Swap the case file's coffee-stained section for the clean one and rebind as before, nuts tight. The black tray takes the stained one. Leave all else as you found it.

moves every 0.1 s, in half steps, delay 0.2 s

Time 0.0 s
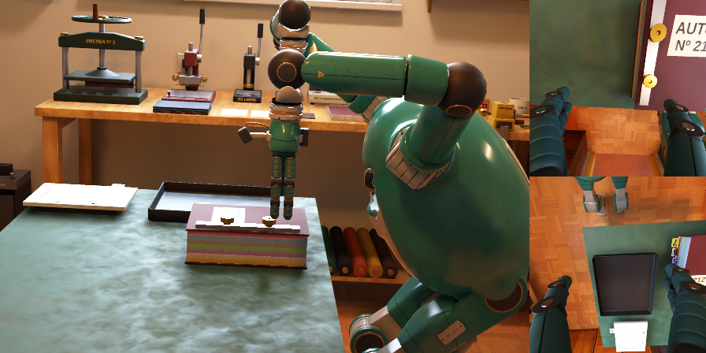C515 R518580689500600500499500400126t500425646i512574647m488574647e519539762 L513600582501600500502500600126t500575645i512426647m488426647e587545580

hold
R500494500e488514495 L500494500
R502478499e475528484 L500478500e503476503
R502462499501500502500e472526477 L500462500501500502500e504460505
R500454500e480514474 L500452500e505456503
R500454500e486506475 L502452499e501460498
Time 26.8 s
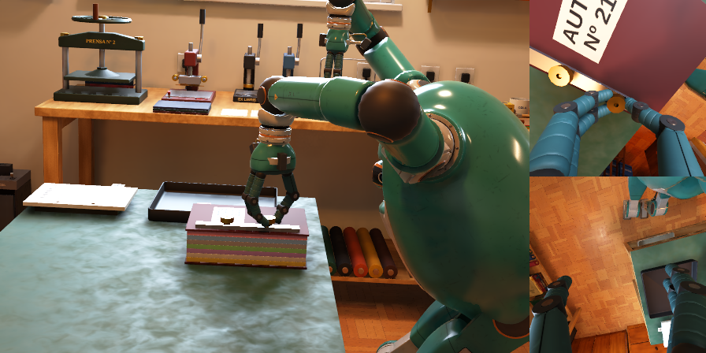C515 R547568732500600500479500402126t500425646i512574647m488574647e578541792 L508613598500600500585500553015t500516645i512485646m488484646e550548536

L498500501500390500500t500487495i500509497m500509497
L498500501502388499500
L498500501502396501500
L500500500500436500500
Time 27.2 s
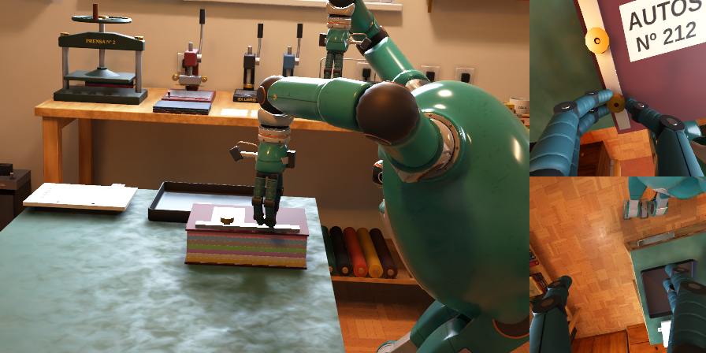C515 R547568732500600500479500402126t500425646i512574647m488574647e578541792 L508613598500600500520500598015t500516645i512485646m488484646e549550536

L500500500500476500500m500509497
Lt500488495
hold
Lt500491497i500507498m500506498
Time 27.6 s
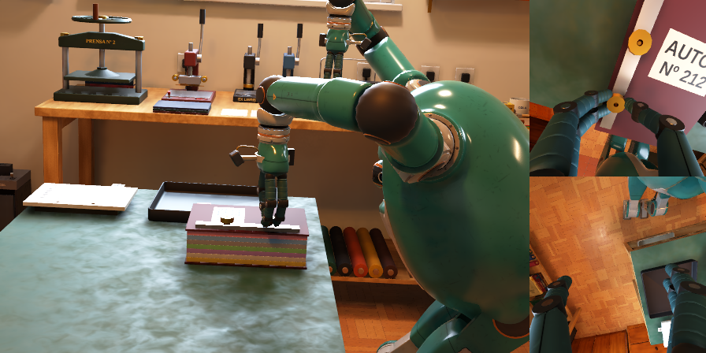C515 R547568732500600500479500402126t500425646i512574647m488574647e578541792 L508613598500600500471500596015t500516645i512485646m488484646e549549536

L500500500500502500500t500497499i500502499m500502499
L500500500500506500500t500501500i500499500m500499500
L500500500500518500500t500502500i500498500m500498500
L502500499500536500500t500503500i500497500m500497500
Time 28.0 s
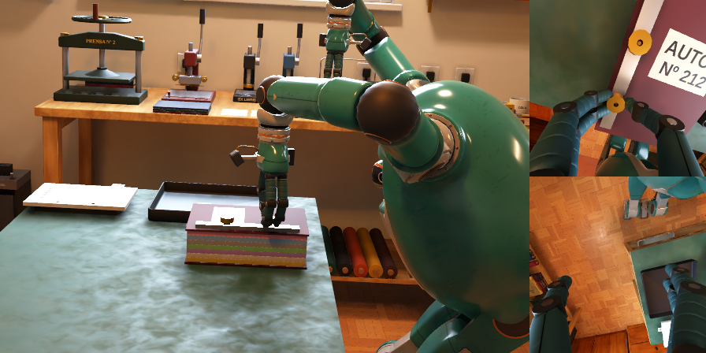C515 R547568732500600500479500402126t500425646i512574647m488574647e578541792 L508613598500600500472500596016t500517645i512484646m488483646e549549536

L502500499498566501500t500504500i500496500m500496500
L502498499498594501500t500505500i500495500m500495500
L502498499499608498500
L502498499499610498500i500497500
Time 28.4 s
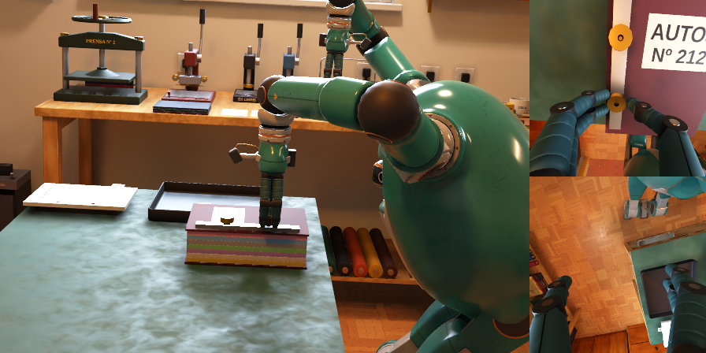C515 R547568732500600500479500402126t500425646i512574647m488574647e578541792 L508613598500600500509500600024t500521645i512480647m488480646e550549536

L500500500498610501500
L500500500498610501500t500501500
L501500498500610500500
L501500498499610498500
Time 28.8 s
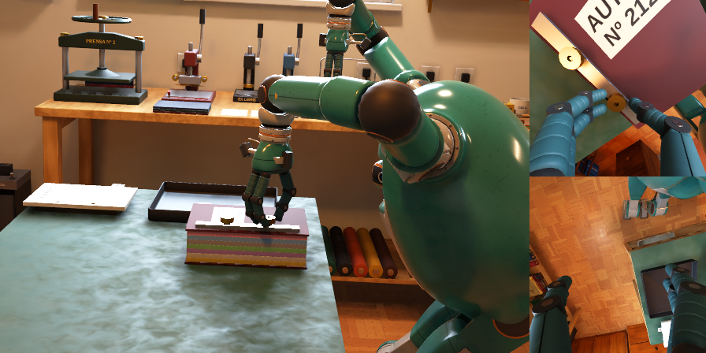C515 R547568732500600500479500402126t500425646i512574647m488574647e578541792 L508613598500600500578501562030t500524645i512477647m488477646e550549536

L501500498498610499500
L499500498498612501500
L498500499500610500500
L498500499500610500500
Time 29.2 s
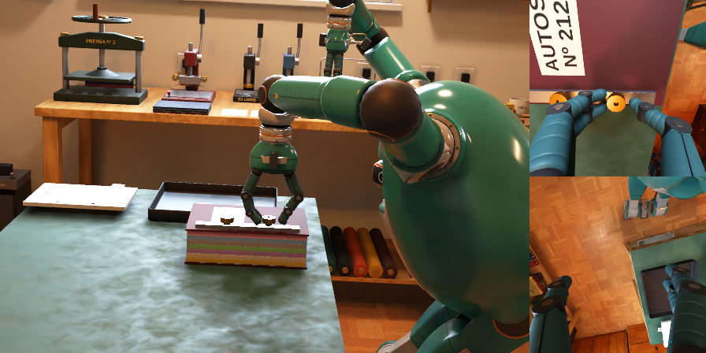C515 R547568732500600500479500402126t500425646i512574647m488574647e578541792 L508613597500600500599500486031t500524645i512477647m488477646e551548536

L499500498498610501500
L499500498498610501500
L498500501498610499500
L498500501498610499500e493512498
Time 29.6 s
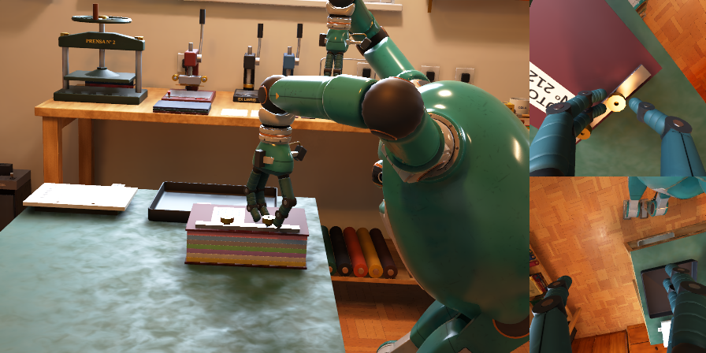C515 R547568732500600500479500402126t500425646i512574647m488574647e578541792 L508613597499600500557500418031t500524645i512477647m488477646e551548536

L498500501499610498500
L498500501499610498500
L498500501498612501500
L498500501498612501500
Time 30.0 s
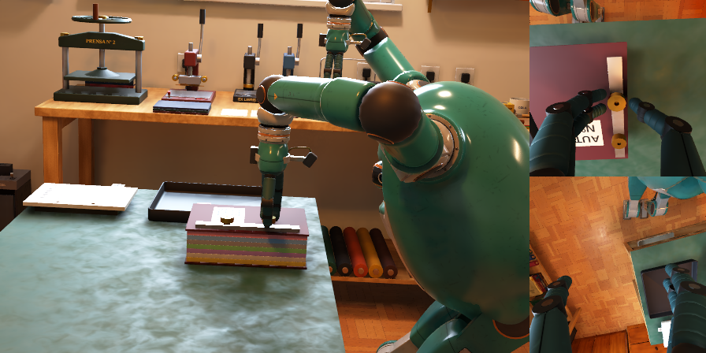C515 R547568732500600500479500402126t500425646i512574647m488574647e578541792 L508613597500600500480500402031t500524645i512477647m488477646e550549536

L500500500500610500500
L501500502500610500500
L499500502498610501500
L499500502498610501500
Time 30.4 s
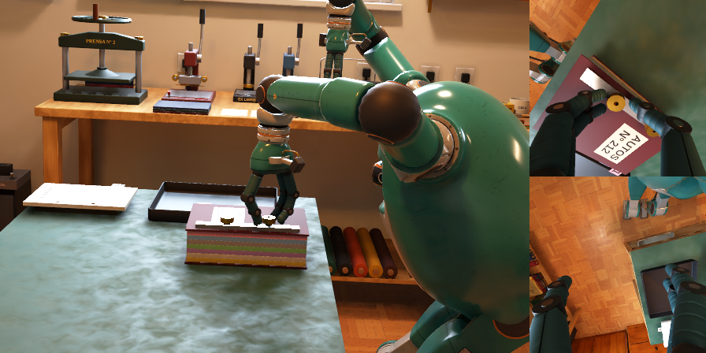C515 R547568732500600500479500402126t500425646i512574647m488574647e578541792 L507613597500600500415500448031t500524645i512477647m488477646e550549536

L501500502498610499500
L501500502498610499500
L501500502500610500500
L500500500500602500500
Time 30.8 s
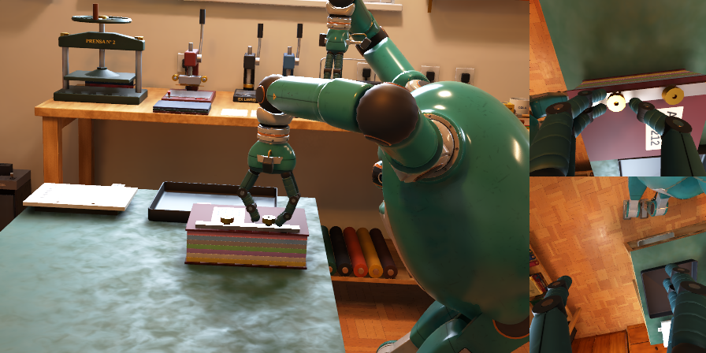C515 R547568732500600500479500402126t500425646i512574647m488574647e578541792 L508613598500600500404500527031t500524645i512477647m488477646e549550536

L502500499500566500500
hold
L500500500500504500500
hold
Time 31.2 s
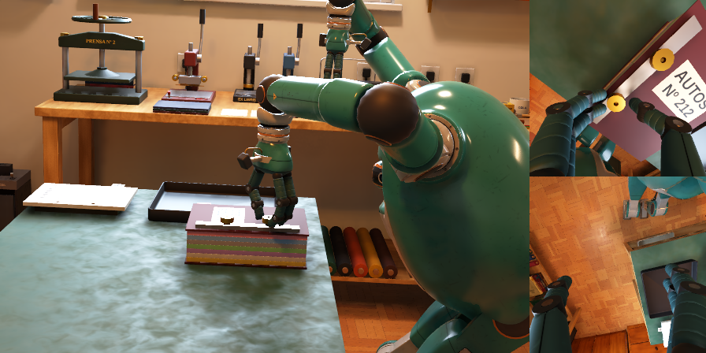C515 R547568732500600500479500402126t500425646i512574647m488574647e578541792 L508613598500600500435500576031t500524645i512477647m488477646e550550536

Lt500497500i500504500m500504500
L500502500500498500500t500496500i500505500
L500504500500494500500i500505500m500504500
L500504500500482500500t500496500i500505500m500504500
L500500500500464500500t500496500i500504500m500504500
